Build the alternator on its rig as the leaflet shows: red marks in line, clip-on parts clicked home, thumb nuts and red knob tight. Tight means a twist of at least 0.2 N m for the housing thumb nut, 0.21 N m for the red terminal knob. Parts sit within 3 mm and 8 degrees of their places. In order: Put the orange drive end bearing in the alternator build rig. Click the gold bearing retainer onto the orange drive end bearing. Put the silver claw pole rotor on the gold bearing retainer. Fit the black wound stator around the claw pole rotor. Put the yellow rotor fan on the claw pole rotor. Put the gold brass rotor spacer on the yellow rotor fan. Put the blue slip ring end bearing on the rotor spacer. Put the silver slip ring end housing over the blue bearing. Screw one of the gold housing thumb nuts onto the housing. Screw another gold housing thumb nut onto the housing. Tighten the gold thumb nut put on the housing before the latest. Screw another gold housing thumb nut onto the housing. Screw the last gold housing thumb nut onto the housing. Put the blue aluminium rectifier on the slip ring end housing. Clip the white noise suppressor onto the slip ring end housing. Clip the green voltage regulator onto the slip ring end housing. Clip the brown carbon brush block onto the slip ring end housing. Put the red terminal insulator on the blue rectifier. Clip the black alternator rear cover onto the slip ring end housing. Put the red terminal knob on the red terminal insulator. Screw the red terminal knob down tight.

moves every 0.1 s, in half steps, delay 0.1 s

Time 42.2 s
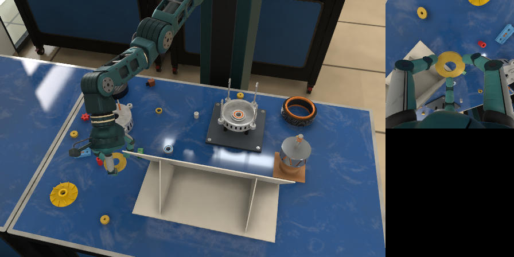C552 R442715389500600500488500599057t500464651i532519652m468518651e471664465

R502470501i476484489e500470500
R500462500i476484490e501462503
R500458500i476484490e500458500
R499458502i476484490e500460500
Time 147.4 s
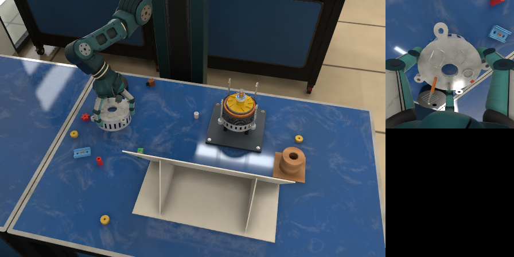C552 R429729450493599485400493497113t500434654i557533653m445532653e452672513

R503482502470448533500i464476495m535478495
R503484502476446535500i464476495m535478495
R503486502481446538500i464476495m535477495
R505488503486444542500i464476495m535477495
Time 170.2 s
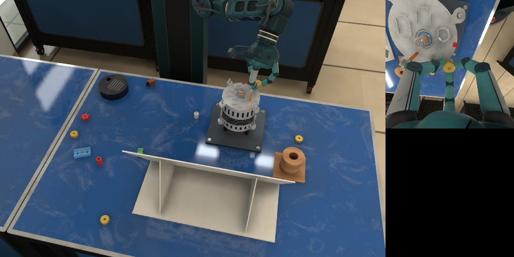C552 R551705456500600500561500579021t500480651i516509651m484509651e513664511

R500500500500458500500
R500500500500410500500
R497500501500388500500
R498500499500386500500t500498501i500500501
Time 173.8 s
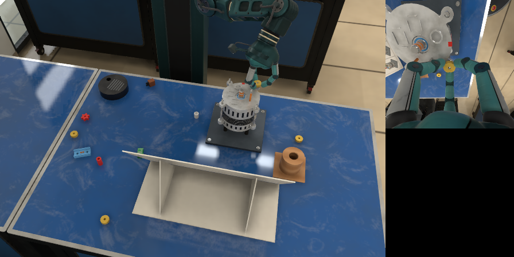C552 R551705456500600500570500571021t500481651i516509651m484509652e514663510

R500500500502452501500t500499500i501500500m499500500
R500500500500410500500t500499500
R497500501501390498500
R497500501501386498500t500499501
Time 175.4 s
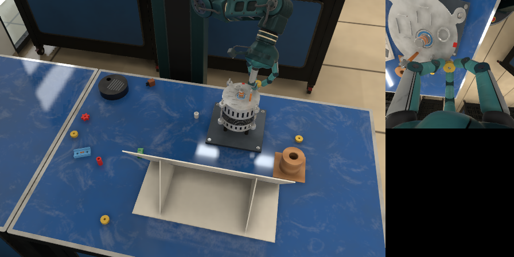C552 R551705456501600500554500584021t500480651i516509651m484509652e513665512

R498500499500458500500t500499500
R500500500500412500500
R499500502500390500500
R498500499500384500500t500499501
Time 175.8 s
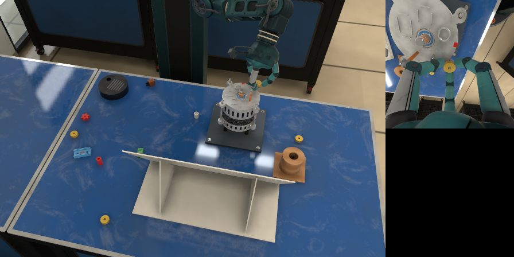C552 R551705456500600500553500585024t500479651i517510652m483510652e511666513

R498500499500386500500t500503499i496497498m505497498
R500500500498394499500t500506498i492495496m509495496
R501500498499432497500t500507497i490495495m510494495
R498500499499482497500i491495496m509495496
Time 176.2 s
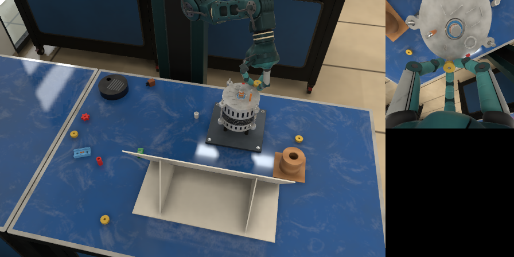C552 R550705456499600500465500594022t500480651i516509651m484509651e502672516

R500500500501544498500t500504499i493496497m507496497
R500500500500590500500t500505498i492496496m508495496
R500500500500610500500t500504498i494496497m507496496
R500500500500614500500t500505498i492496497m508495496
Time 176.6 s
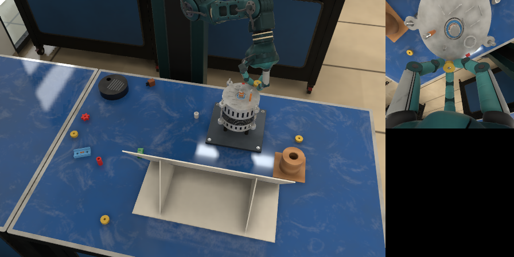C552 R550705456500600500485500599021t500480651i515509651m484509651e504671516

R501498498502614501500m509495496
R501498498501606503500t500504498i494496497m507496497
R498498499499568502500t500501500i498499499m502499499
R498500499500518500500t500499500i500500499m499500500
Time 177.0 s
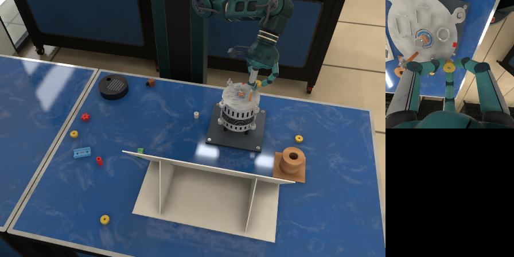C552 R551705456500600501554499584021t500480651i516509651m484509651e513664511

R498500499500456500500
R498500499500410500500
R499500502500390500500i499499500
R500500500500386500500t500499501i501501501
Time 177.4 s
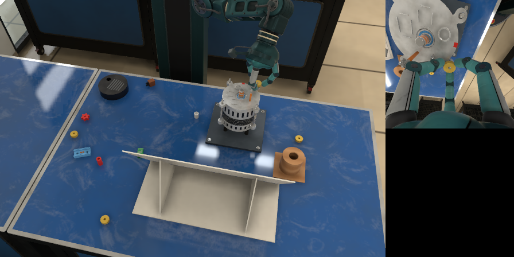C552 R550705456500600500543500590024t500479651i517510651m482510652e511666513

R500500500499386497500t500502499i497498499m505497498
R498500499499394497500t500506498i493496497m509495496
R498500499498432499500t500507497i491495495m510494495
R501498498498482499500i492495496m509495496
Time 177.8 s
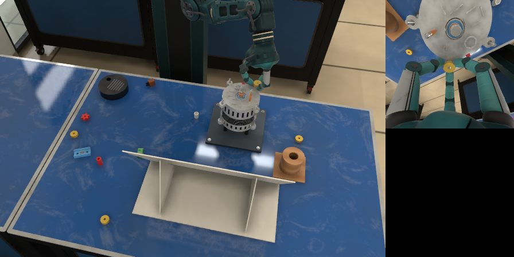C552 R550705456499600500465499594022t500479651i516509651m484509651e502672516

R500500500501542498500t500506498
R500500500501588498500
R500498500500610500500t500505498i494496497m508495496
R500500500500614500500t500506498i493496497m509495496
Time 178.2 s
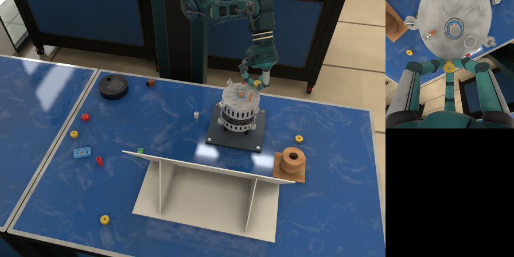C552 R550705456500600501485500599021t500480651i515509651m484509651e504671516

R501500498500616500500
R500498500499608502500
R498498499499568502500
hold
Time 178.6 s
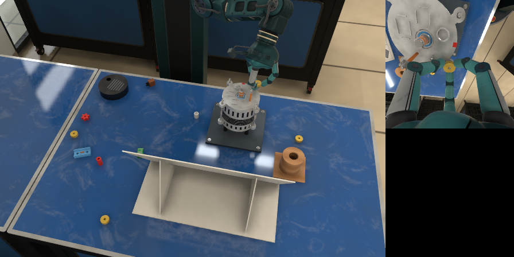C552 R551705456501600500562500578021t500480651i516509651m484509651e513664511

R498498499502504501500t500504498i494497497m508495496
Rt500505498i492496497m509495496
Ri492496496
Rt500504498i494497497m507496496
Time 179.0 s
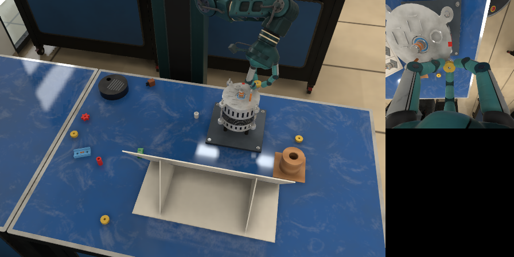C552 R551705456500600500570500571021t500480651i516509651m484509652e515663510

Rt500501499i498499499m503499499
R498500499500490500500t500499500i501500500m499500500
R498500499500452500500t500499500
R500500500501410498500
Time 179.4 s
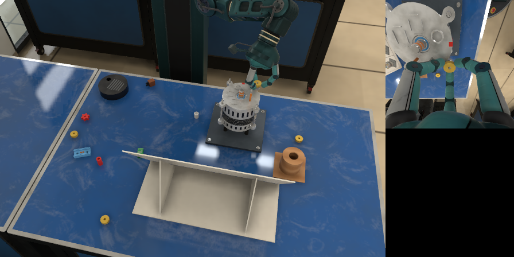C552 R551705456499600500566500575023t500479651i517510652m483510652e514663510

R499500502501390498500
R497500501498386499500t500499501
R498500499498386499500t500503499i496498498m505497498
R500500500498394499500t500506498i492495497m509495496
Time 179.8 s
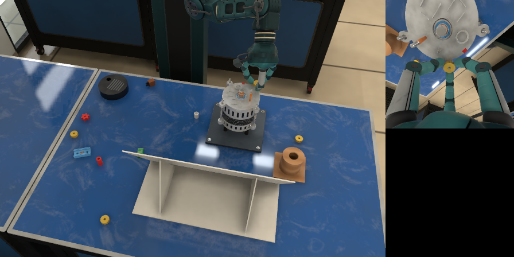C552 R550705456499600500493500600025t500478652i517510651m482510652e506670515

R501500498499432497500t500507497i491495496m510494495
R498500499499482497500m509495496
R500500500501544498500t500504499i493496497m507496497
R500500500502590501500t500505498i492496496m508495496
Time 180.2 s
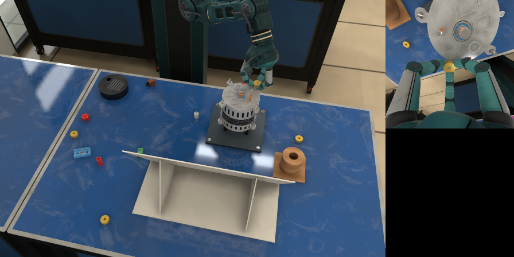C552 R550705456500600500459500591021t500480651i515509651m484509651e501672516

R500500500500610500500t500504498i494496497m507496496
R500500500499614502500t500505498i493496497m508495496
R500500500500614500500t500506498i492495496m509495496
R501500498500606500500t500504498i494497497m507496497
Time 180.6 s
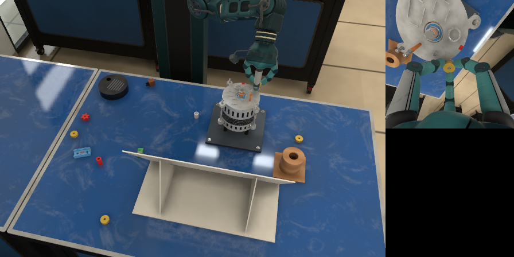C552 R550705456500600500536500593021t500480651i515509651m484509651e508668514

R498500499499566502500t500501499i498499499m502499499
R498500499499516502500t500499500i501500500m499500500
R500500500502458501500
R500500500503412499500
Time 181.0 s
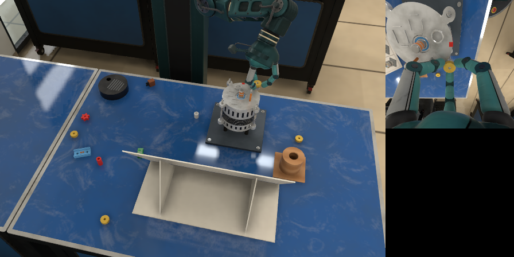C552 R551705456500600499568500573023t500480651i516510651m483510652e514663511

R498500499500390500500
R498500499498386499500t500499500i500500501
R500500500498386499500t500502499i496498498m504497498
R500500500499394497500t500506498i492495496m509495496
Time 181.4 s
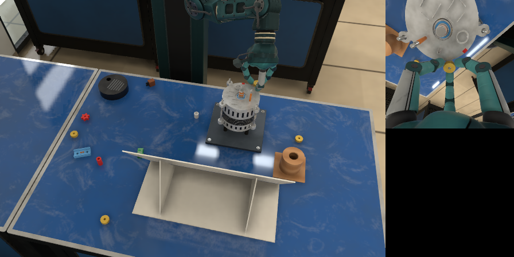C552 R550705456499600500493500600025t500479651i517510652m482510652e506670515

R498498499499432497500t500507498i491495496m510494496
R499498497499482497500t500506498m508495497
R500500500500542500500t500504498i494496497m506496497
R500500500502590501500t500505498i493496496m508495496
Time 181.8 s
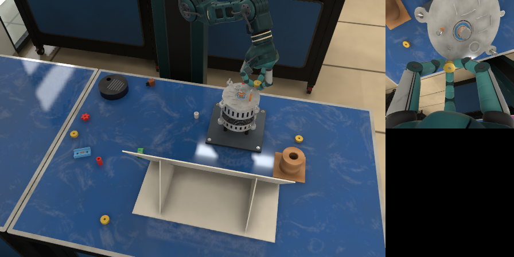C552 R550705456500600500459500591021t500480651i516509651m484509651e501672516

R500500500500612500500i492495496
R501500498499614502500
R500498500499614502500
R498498499500606500500t500504498i494497497m506496497
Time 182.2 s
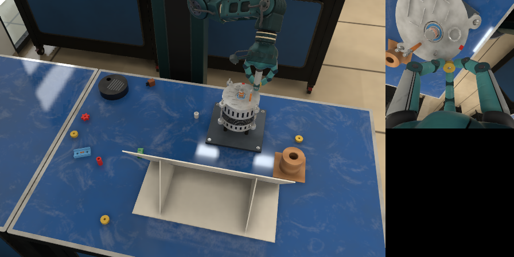C552 R551705456500600500536500593021t500480651i516509651m484509651e508668514

R498500499500568500500t500502499i498499499m502499499
R498500499500518500500t500499500i501500500m499500500
R498498499500458500500
R500500500502410501500
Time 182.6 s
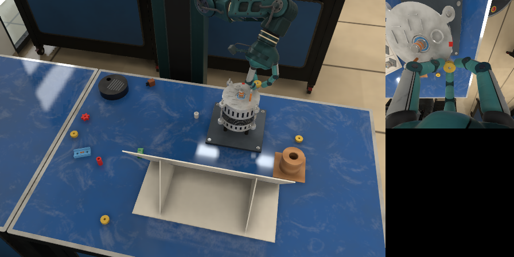C552 R551705456501600500566500575023t500479651i517510651m483510652e514663511

R499500502500388500500
R499500502500386500500t500498501i502501501m499501501
R498500499498386499500t500501500i497499499m503498499
R499500497498392499500t500505498i493496497m508496497
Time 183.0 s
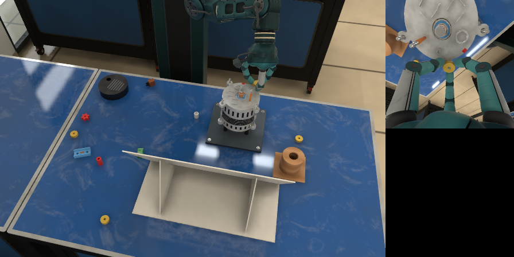C552 R550705456499600501493499600026t500478652i518510652m482510652e506670515

R501500498499432497500t500508497i490494496m511494495
R500498500499484497500
R500498500501542498500i492495496
R500500500500588500500
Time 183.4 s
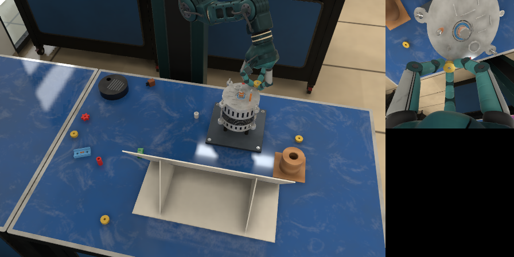C552 R550705456500600500460500591021t500480651i515509651m484509652e501672516

R500500500500610500500
R500498500500614500500
R500498500499616502500
R501498498499608502500
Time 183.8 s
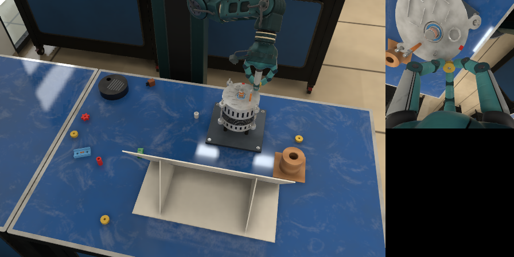C552 R550705456501600500526499597021t500480651i515509651m484509652e508668514

R499498497499568502500
R498498499
hold
hold
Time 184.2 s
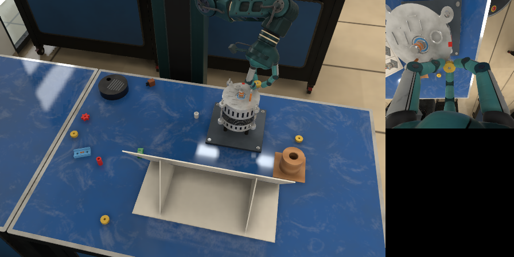C552 R551705456500600499570501571021t500481651i516509651m484509652e514663510

Rt500503499i496498498m505497498
R498500499501490498500t500499500i499500500m501500500
R500500500501452498500i501500500m499500500
R500500500500412500500
R497500501500390500500
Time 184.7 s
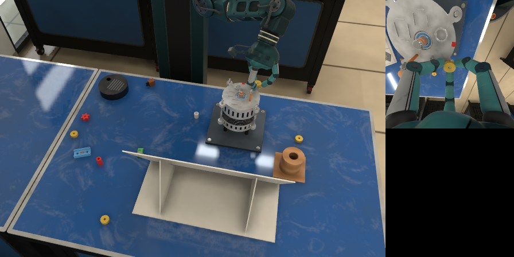C552 R551705456500600500552500585024t500479651i517510652m483510652e513664511

R497500501500386500500t500499501m501499500
R500500500498386499500t500502500i496497499m505497498
R500500500499394497500t500506498i492495497m510494496
R498500499499432497500t500507497i490495496m511494495
